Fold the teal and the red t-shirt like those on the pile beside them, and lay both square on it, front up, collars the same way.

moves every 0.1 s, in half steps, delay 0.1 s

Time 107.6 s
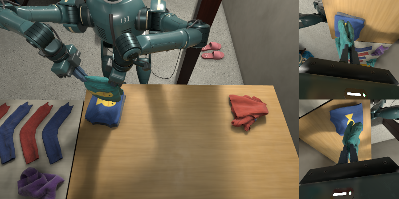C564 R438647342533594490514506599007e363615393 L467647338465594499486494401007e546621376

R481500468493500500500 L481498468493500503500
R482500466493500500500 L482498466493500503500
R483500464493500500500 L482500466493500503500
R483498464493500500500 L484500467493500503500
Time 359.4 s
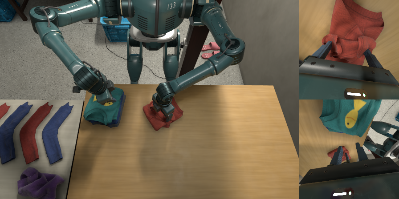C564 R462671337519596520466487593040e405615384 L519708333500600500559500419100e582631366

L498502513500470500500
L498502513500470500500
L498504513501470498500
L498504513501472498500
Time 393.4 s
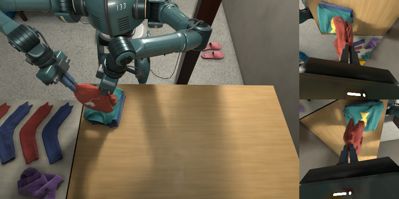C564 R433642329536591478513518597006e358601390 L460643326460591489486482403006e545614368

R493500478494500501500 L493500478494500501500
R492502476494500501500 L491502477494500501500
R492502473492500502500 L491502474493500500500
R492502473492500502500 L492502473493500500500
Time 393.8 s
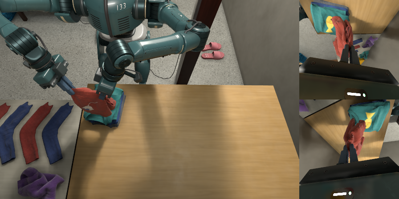C564 R432643325536590475513522597006e358601390 L459643321459590485486478403006e543615368

R492502473492500502500 L493500471492500502500
R491502470490500500500 L491502470490498500500
R492502468490500500500 L492502468490498500500
R492502468492500502500 L492502468489500502500
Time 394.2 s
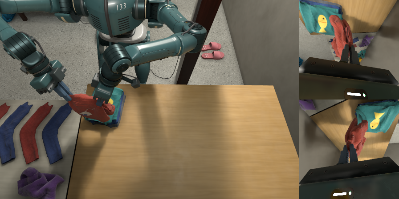C564 R430643318535588468513529595006e359603388 L457643314459589479487471405006e539615366

R495504468489500502500 L495504468489500502500
R495504468489500502500 L497504469490500500500
R495506468489500502500 L497506469490500500500
R495508468489500502500 L497506469489500502500
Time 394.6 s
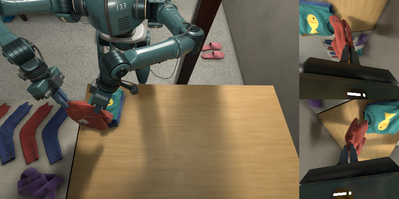C564 R429644312534587463512535593006e360604387 L456644308458587473487465407006e538616366

R499510470490500500500 L497510469489500502490
R497510472490500500500 L497512472489500502500
R496512473489500502500 L498514474490500500500
R498514474489500502500e505502496 L498512474490500500500
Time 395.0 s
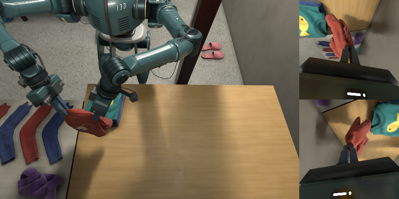C564 R428646304533583456512543589006e361606385 L455646301457583466488457411006e537618364

R498514477490500500500e505500496 L498512477492500502500
R498512477490500500500 L500514478492500502500
R501512481493500500500 L501512481492500502500
R501510484494500501500 L500510483493500500500
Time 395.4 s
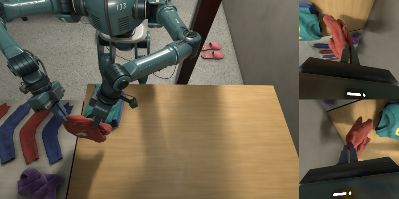C564 R428649300532581451511548587006e362606384 L455649297456581461488452413005e537620364

R500504490
L499502497
hold
hold
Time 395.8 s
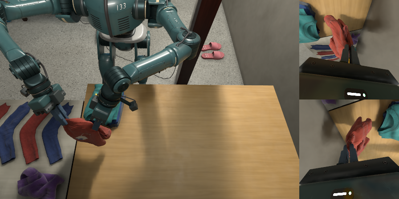C564 R428650298532580449511550586006e362607383 L455650295456580459488450414005e536621364

hold
hold
hold
hold
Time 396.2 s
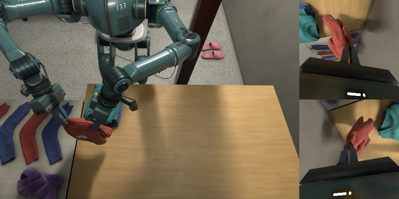C564 R428650298532580449511550586006e362607383 L455650295456580459488450414005e536621364

hold
hold
hold
hold
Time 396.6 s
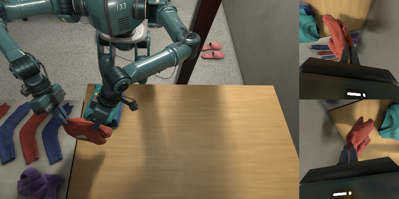C564 R428650298532580449511550586006e362607383 L455650295456580459488450414005e536621364

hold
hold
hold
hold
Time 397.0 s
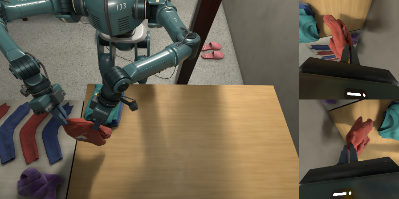C564 R428650298532580449511550586006e362607383 L455650295456580459488450414005e536621364

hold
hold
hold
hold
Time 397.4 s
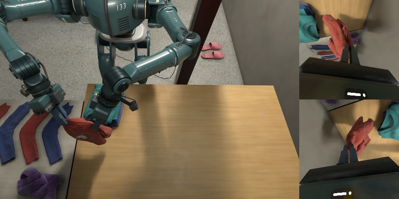C564 R428650298532580449511550586006e362607383 L455650295456580459488450414005e536621364

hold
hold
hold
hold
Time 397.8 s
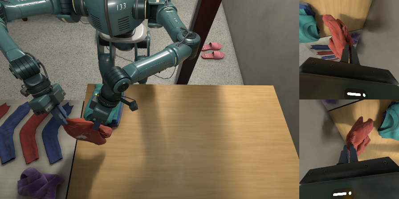C564 R428650298532580449511550586006e362607383 L455650295456580459488450414005e536621364

R499506497498500499500 L501506496
R497514493 L498512492499500502500
R496518492 L498516492
R497518493497502501500 L498516492497500501500
R499518494 L498518492
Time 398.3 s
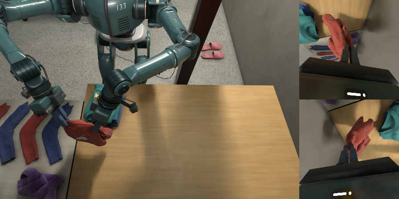C564 R427653297532580449512550586006e362608383 L455653293456580459488449414005e536623363

R499518494 L499520494
R497518493497502501500 L499520494497502501500
R498520496 L499520494
R498522499 L501522496
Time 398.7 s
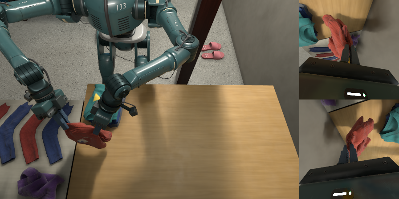C564 R427656296531579447512552585006e362609382 L454656292455579458488448415005e536624363

R498524499497500501500 L499522497497500501500
R498524499 L498524499
R499526502 L500526500
R501528503 L501528503
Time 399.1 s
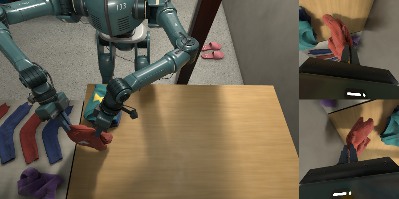C564 R427661296531578446512553584006e361611382 L454661292455578457488447416005e536627363

R501530506497500501500 L501530506497500501500
R502528508 L500530507
R499524512 L500526510
R499518512 L501518513
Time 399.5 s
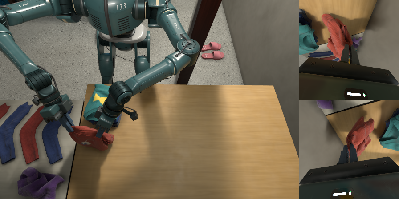C564 R427668297530578445512554583006e361613382 L454668293455578456488446417005e538630363

R500512514 L502512516e511494505
R501508520e494490508 L501508520e514494505
R502506526 L503506524e514496505
R503504531 L503504528
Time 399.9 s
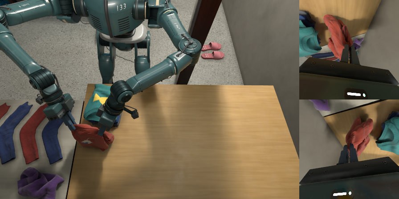C564 R427671300530578445513554583006e359613383 L454671296455578456488446417005e540630364

R502506533503500499500 L503504531
R502502533 L502502533503502499500
R502502533 L504502534
R503500531 L503500531
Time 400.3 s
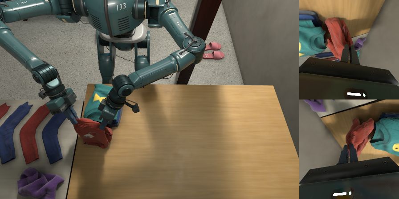C564 R428672307531578445513554583006e357611385 L455672302455578457488447416005e544629365

R504500529502500501500 L504500529
R504500529503500499500 L503500528
R503500528 L504500527503498499500
R502498526 L505498525
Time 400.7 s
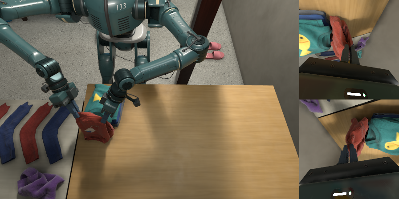C564 R429672313531578446513553584006e355610387 L456672309454578457487447416005e548629367

R502498526502500501500 L504498527
R505500525 L505498525
R505500525 L504498522
R503500524503500499500e497490508 L504498522503502499500
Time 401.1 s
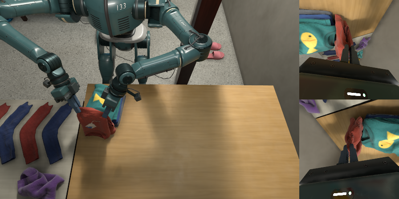C564 R429672319531579447513552584006e353609389 L457672315455579458488448415005e550628368

R503498521 L503498524
R504498519 L503498521
R503498521 L504500519
R503498521 L502500518
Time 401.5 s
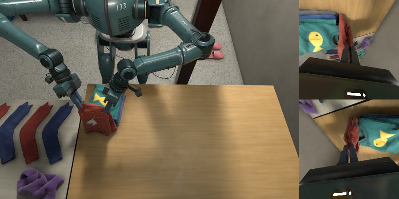C564 R430671324531579448513551585006e352607391 L457671320455579459487449415005e553627369

R504498519503500499500 L502498518
R503498517 L502498518502500501500
R503498514 L502498516
R502500508 L502500508
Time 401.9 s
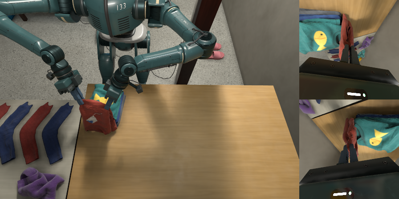C564 R431671328531580449513550586006e351607392 L458671323455580460487450415005e554627370

L501500503
hold
hold
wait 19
R500500507 L501500506501500498500
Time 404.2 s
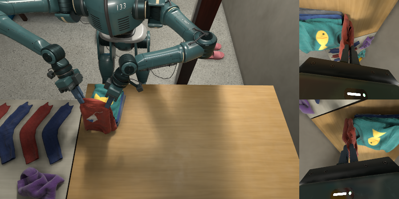C564 R431671329531580449513550586006e351607392 L458671325454580460487450414005e554627370

R501500513 L503500514
R502498518503500499500 L502500518501500498500
R502500518 L503502517
R502502518 L503502517503498499500
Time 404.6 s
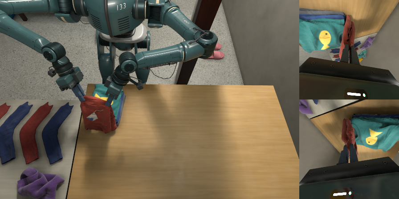C564 R431671332531580449513549586006e351607393 L458671328455580461487451414005e555627371

R502502518503500499500 L504502519
R503500521 L503502521503500499500
R503502521503500499500 L503502521e504488505
R503504521e499492504 L503504521504500498500e504492505
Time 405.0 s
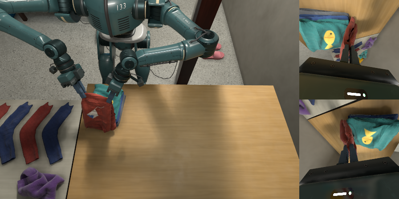C564 R432671336531581451513548587006e350606394 L459672332456581462487453413005e556627371

R504506522503500499500 L503506521e505496503
R504508522 L503510524503500499500e505502503
R503512524503500499500 L504510522
R503514524503500499500 L503514524503500499500
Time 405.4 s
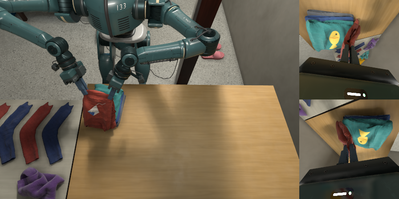C564 R433673341532582452514546588006e349606395 L460674337456582464487454412005e557626372

R503516524 L504518522
R503518521503500499500 L504518522503500499500
R503518521504500501500 L503516521503502499500
R503518521 L503516521503500499500
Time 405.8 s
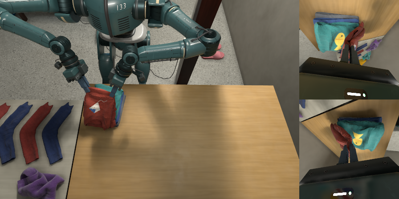C564 R433677345532583454514544589006e349607394 L461677341457583465487456411005e558627373

R503518521503500499500 L503518521503500499500
R503518521503500499500 L504520519503500499500
R502518518503500499500 L502520518503500499500
R502520518e503502495 L502520518503500499500
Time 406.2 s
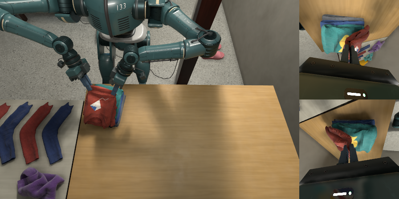C564 R434681350532584455514542590006e349609393 L461681346457584467487458410005e559629373

R502520518503500499500 L503520517503500499500
R503520517 L503520517503500499500
R503520517503500499500 L503518517503500499500
R502518516503500499500 L502516516503500499500
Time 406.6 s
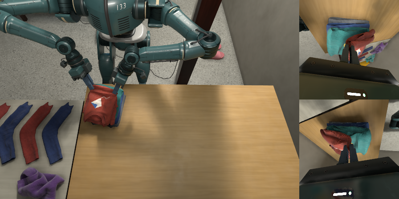C564 R435685354532584457514541590006e349610392 L462686350457585469487460409005e560631373

R502516516 L503516514
R501516513502500501500 L501518513
R501516513503500499500 L502518511503500499500
R502516511 L502516511
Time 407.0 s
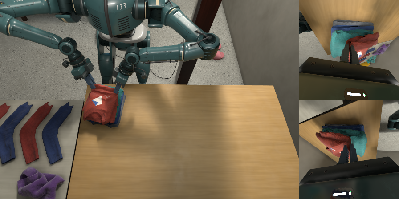C564 R435689357532585458514540591006e350613391 L462689352457585470487461409005e560633373

R500514510503500499500 L502514511503500499500
R500514510 L500514510
R502512508503500499500 L502512508503500499500
R501508506 L501506506
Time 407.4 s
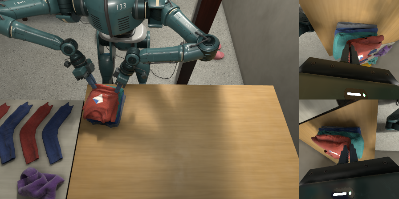C564 R435692359533585459514538591006e350615390 L462692354458586471486462408005e560635373

hold
L500500500
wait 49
R501500503502500501500 L501502503
R502502504 L502502504502500501500
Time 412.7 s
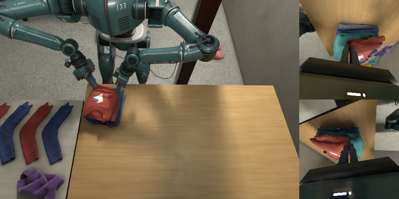C564 R435692359533585460514538591006e350615390 L462692355458586471486463408005e560635373

R502502504503498499500 L502502504
R502504504 L502502504503502499500
R502504504503500499500 L501504506
R504502505 L502504504
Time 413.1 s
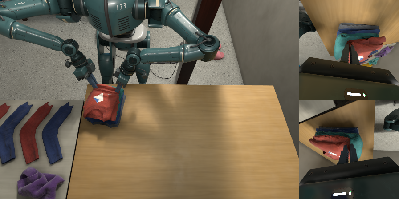C564 R436693359533586461514537592006e350615389 L463693355457586472486464408005e561635374

R502500504502500501500 L502502504502500501500
hold
hold
hold
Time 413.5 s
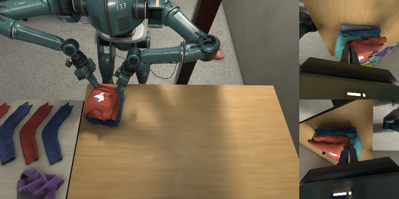C564 R436693360533587462514536592006e350615389 L463693356457586473486464408005e561636374

R499500502503500499505 L501500503501500498510
R499500504503500499506 L499498504503500499507
R501500506503500499500 L499498504503500499500
R501498506504500498506e503494502 L501498506503500499506
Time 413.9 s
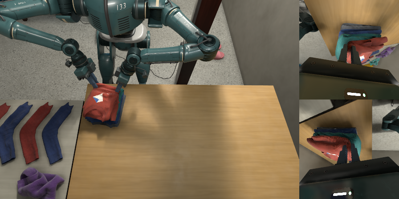C564 R436693361533587463514534593012e350615389 L463693357457587474486466407013e561636374

R501498506504500498500 L500498507506500499500
R501498506503500499507 L500496507506500499511
R500498507504500501500 L501496506
R500498507504500501506 L501498506503500499506
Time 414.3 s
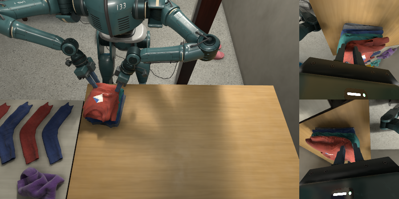C564 R436692362533588466514531594025e350613389 L463692358458588477486469406025e561635374

R501498506504500498500 L502498508506500499500
R500498507504500498507 L500498507506500499507e498488499
R500496507503500499500 L500496507e500490500
R502496508504500501500 L502496508503500499500
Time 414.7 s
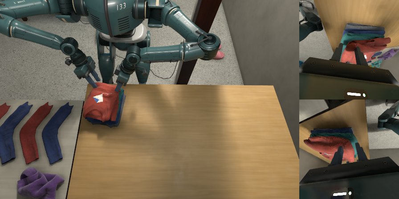C564 R436692364534588468514529595038e350613390 L463692360459589480486471405038e561634374

hold
hold
hold
R499492504503500499500 L502494504503500499500
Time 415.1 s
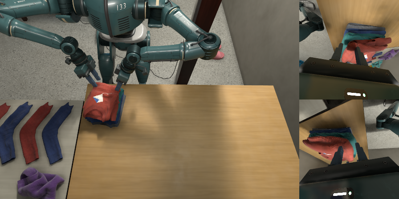C564 R437692364534589470514527595038e350613390 L464691360459589481485472405038e561633374

R497484508504500498500 L503486507506500499500
R497480508506500499500 L506480506507500500500
R497480505507500500500 L507480504507500500500
R494478501 L507476500506500499500
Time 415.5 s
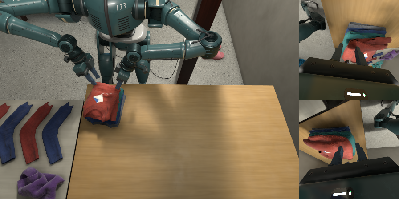C564 R436688366535590473514523596038e349610393 L465688362459590485485477404038e562631375

R491476499504500498500e489486519 L507474497504500501500
R488474497504500498500 L509474494504500501500
R488472492504500501500 L511474491504500498500
R487472491 L509472487504500498500
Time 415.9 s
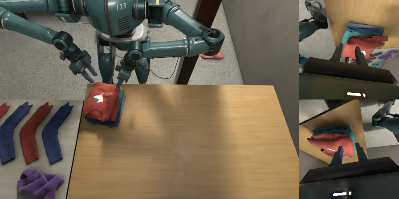C564 R434683366536590475514521597038e347608396 L466683361459590487485480403038e563630376

R485472490503500499500 L509472487
R486472488504500501500 L507472486503500499500
R486472488504502501500 L506472485504498498500
R487474487503502502500 L507474483505498496500
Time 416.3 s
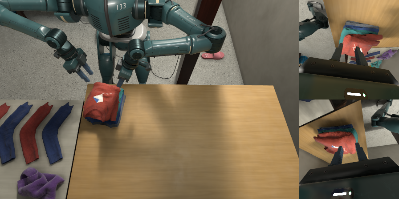C564 R431676363535591478515518597038e344608400 L468676357460591490486483403038e564627377

R486474485505500503500 L505474482503500495500
R487474484506500506500 L506474480503500495500
R488474482506502506500 L505474479503500492500
R489476481504502505500 L505476479503500492500
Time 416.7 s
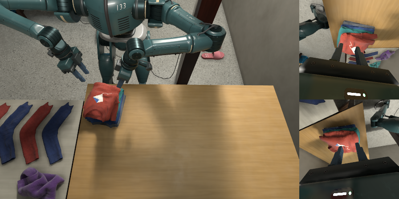C564 R428671360532593481515515598038e343607401 L469671354463593492485485402038e563625377

R489478478504500505500 L504478476503498495500
R487478477504500505500 L504478476503498495500e486480495
R489478478504500505500 L504478476502500494500
R489480478504500505500e511488495 L502480475502500494500
